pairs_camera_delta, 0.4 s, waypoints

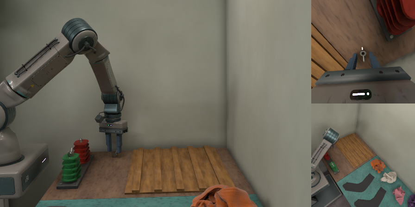R -170 189 1667, 3 99 16, -89 -5 45, 36. Base. Camera 478, -3 -99 -16

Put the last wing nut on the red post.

position x=+0 y=+17 z=+2 rotation rx=+0.0 ry=-0.3 rz=-0.1 | base forward=+0 left=+0 turn_left=+0.0
